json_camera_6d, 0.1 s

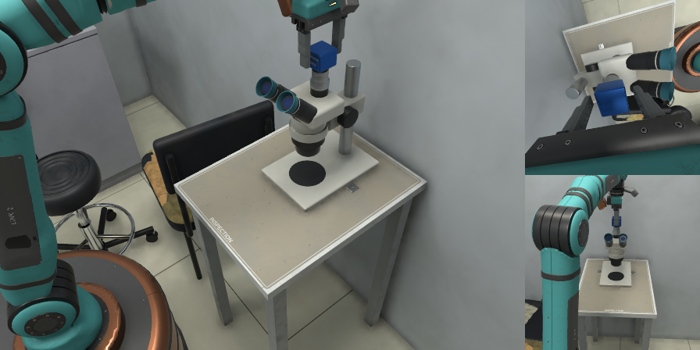R 115 -238 858, 6 71 71, -80 46 -39, 72. Camera 777, -5 -70 -71
{"arm": {"position": [0.115, -0.238, 0.858], "rotation": [0.601, 0.540, -0.589, -0.797, 0.458, -0.393], "gripper": 0.072}}

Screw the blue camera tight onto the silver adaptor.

{"arm": {"position": [0.115, -0.238, 0.857], "rotation": [0.598, 0.541, -0.591, -0.799, 0.457, -0.391], "gripper": 0.072}}
